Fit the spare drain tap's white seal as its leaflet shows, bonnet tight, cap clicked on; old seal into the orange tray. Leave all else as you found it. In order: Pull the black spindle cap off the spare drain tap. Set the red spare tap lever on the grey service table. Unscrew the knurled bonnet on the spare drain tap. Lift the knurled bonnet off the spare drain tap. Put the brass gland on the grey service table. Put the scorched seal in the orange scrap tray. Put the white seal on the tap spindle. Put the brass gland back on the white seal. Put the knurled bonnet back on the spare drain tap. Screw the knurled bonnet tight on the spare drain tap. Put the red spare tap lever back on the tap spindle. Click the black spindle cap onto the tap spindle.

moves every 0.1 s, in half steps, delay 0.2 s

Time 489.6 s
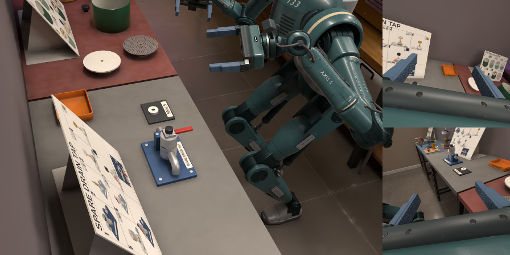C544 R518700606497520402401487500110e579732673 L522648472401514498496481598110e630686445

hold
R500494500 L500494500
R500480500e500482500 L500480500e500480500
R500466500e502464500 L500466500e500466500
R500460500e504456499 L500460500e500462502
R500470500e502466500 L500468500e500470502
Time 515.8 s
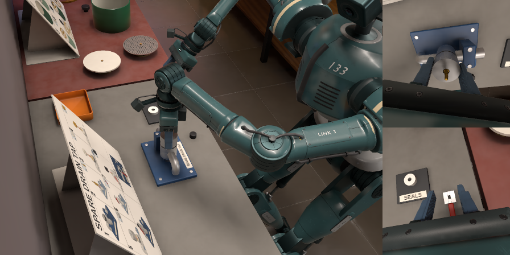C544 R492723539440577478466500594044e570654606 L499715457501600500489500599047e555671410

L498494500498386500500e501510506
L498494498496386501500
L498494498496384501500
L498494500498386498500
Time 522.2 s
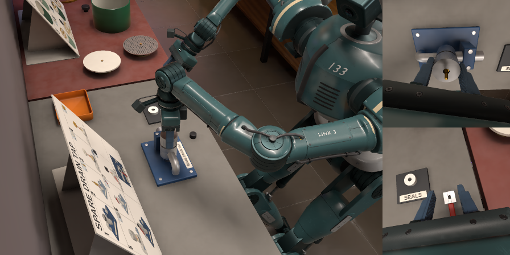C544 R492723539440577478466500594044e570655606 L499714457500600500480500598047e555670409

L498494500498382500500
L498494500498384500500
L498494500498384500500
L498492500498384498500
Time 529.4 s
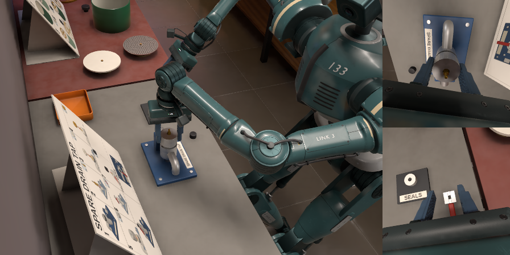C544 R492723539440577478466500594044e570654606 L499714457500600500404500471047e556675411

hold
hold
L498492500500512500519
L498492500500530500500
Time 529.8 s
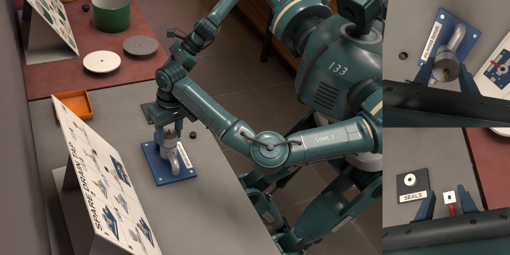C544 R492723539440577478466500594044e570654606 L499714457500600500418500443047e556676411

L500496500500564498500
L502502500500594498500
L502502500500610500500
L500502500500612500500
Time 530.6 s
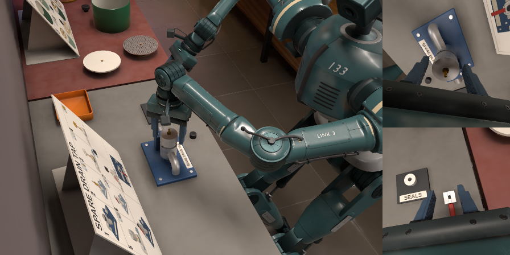C544 R492723539440577478466500594044e570654606 L498713457500600500405500531066e555672410

L500502500500612500500
L500502500500612500500
L500500500502612500500e498496500
L500500500502612500500
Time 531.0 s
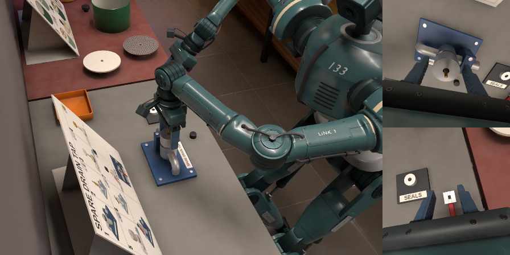C544 R492723539440577478466500594044e570654606 L498713457500600500466500594066e555669409

L500500500500612500500
L500500500500614500500
L500500500502612500500
L500500500502612500500
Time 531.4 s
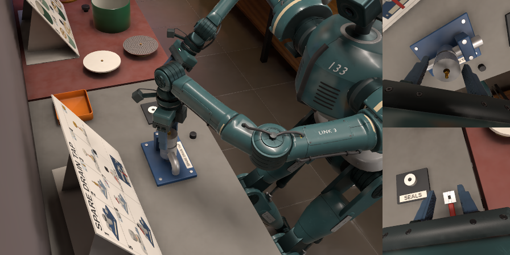C544 R492723539440577478466500594044e570654606 L498714457500600500545500589066e555668409

L500500500500612500500
L500500500500612500500
L500500500502614500500
L500500500502612500500
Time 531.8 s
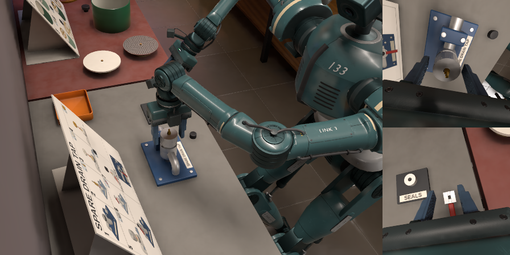C544 R492723539440577478466500594044e570654606 L498714457500600500596500530066e555666409

L500502500500612500500
L500502500500612500500e500504502
L500500500502612500500
L500500500502612500500
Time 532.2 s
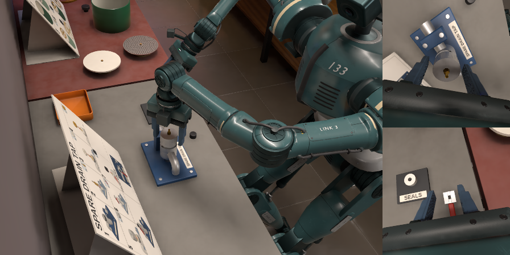C544 R492723539440577478466500594044e570654606 L498714457500600500587500451066e555665408

L500500498500614500500
L500500500500612500500
L500500500500614500500
L500500500500604500472
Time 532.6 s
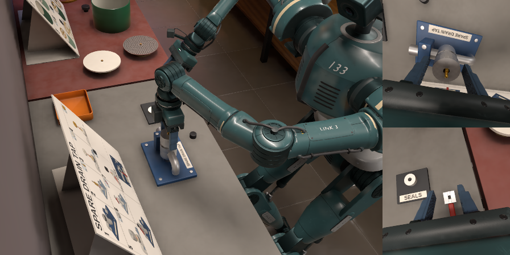C544 R492723539440577478466500594044e570654606 L498714457500600500524500403066e555665408

L500500500500572500500
L500500500500530500500
L500500500500466500500
L500500498500414500500
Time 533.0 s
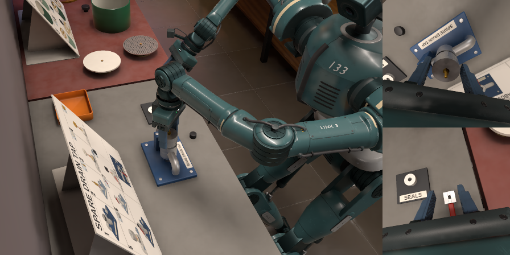C544 R492723539440577478466500594044e570654606 L498714457500600500459500409057e555664408

L500500498500388500500
L500500500498384500500
L500498500498384500500
L500498500498384500500e500508502
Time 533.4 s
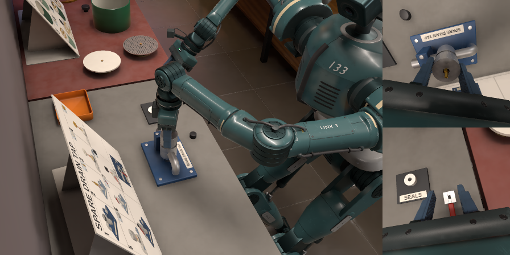C544 R492723539440577478466500594044e570654606 L498714457500600500501500400047e555664408

L500498500498384500500
L500498500498384498500
L500498500498384498500
L500498500498382498500
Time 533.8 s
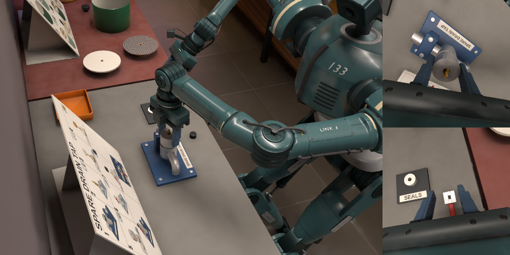C544 R492723539440577478466500594044e570655606 L498714457500600501574501433047e555666408

L500498500498384498500
L500498500498384498500
L500498500498386498500e501510506
L500496500500384500500
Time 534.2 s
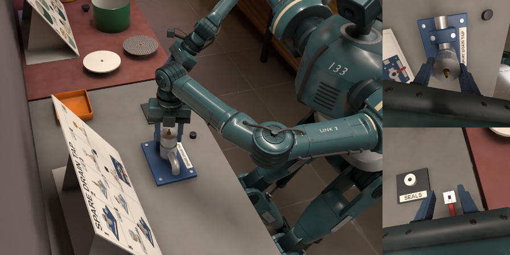C544 R492723539440577478466500594044e570654606 L499714457499600500599500511047e555666408

L498496500500384500500
L498496500500384500500
L498496500500382500500
L498496500500382500500
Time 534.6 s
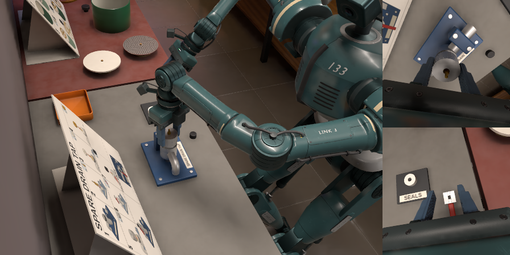C544 R492723539440577478466500594044e570654606 L499714457500600500560500580047e555668409

L498496500498384500500
L498496500498386500500e499510508
L498494500498384500500
L498494498498384500500
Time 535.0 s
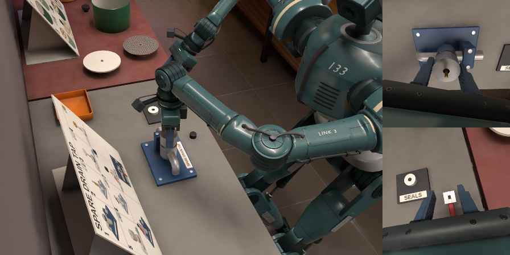C544 R492723539440577478466500594044e570654606 L499714457500600500480500598047e555669409

L498494498498386500500
L498494498498384498500
L498494498498384498500
L498494500498384498500
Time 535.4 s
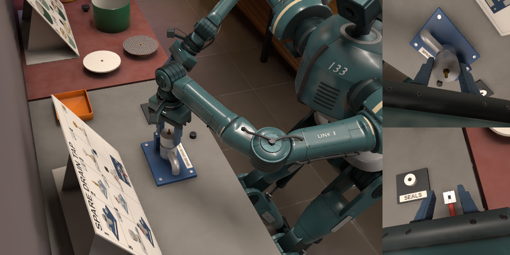C544 R492723539440577478466500594044e570654606 L499714457500600501414499551047e555672410

L498494498498386500500e500510510
L498494498500392500500
L500494498500430500500
L498494500500474500500
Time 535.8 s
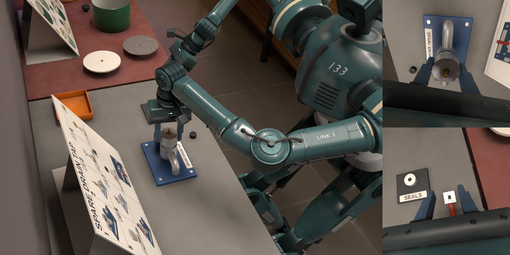C544 R492723539440577478466500594044e570654606 L499714457500600500404500472047e556674411

hold
L498494500500500500500
L500494498500502500518
L500494498500512500500
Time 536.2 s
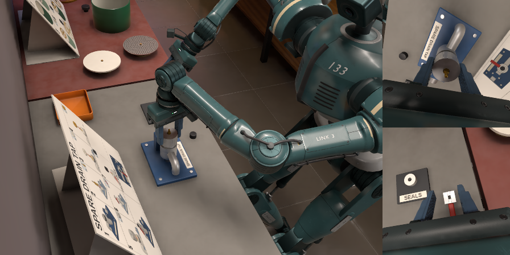C544 R492723539440577478466500594044e570654606 L499714457500600500418500443047e556675411

L500496500500528498500
L500500502500562498500
L500502502500594500500
L500502500500610500500
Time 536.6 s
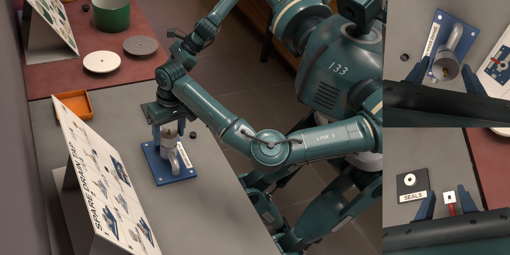C544 R492723539440577478466500594044e570654606 L498713457500600500413500451065e556674411

L500500500502612500500
L500500498502612500500
L500500498500614500500
L500500500500612500500
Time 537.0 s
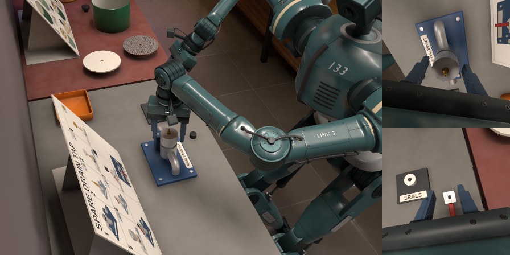C544 R492723539440577478466500594044e570654606 L498713458500600500402500521065e555672411

L500500502502612500500
L500502500502612500500e500498498
L500500500502614500500
L500500500500612500500
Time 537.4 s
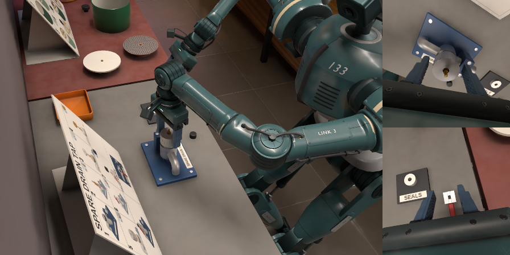C544 R492723539440577478466500594044e570654606 L498713457500600500448500585065e555669410

L500500500500614502500
L500500500502612500500
L500500500502612500500
L500502500500612500500
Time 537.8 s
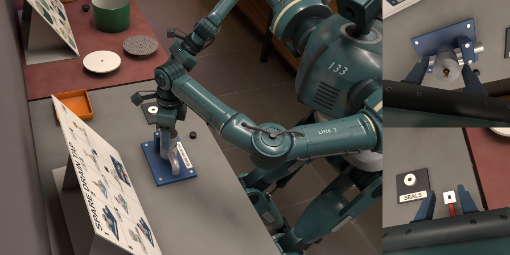C544 R492723539440577478466500594044e570654606 L498713457500600500527500596065e555668409

L500502500500612500500
L500500500502612500500
L500500500502614500500
L500500498500612500500
